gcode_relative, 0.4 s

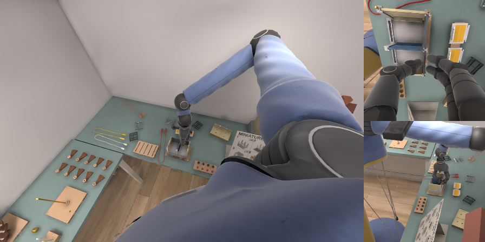R 512 -284 116, 2 -4 -100, 70 -72 4, 10, tips 0 -17 177, 15 15 178, -15 15 178. Base. Camera 122 -44 936, 53 -29 -79, -49 -87 0

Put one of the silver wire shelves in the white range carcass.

G91 G1 X-0.3 Y-0.1 Z23.4 A0.0 B0.0 C0.0 S10.6
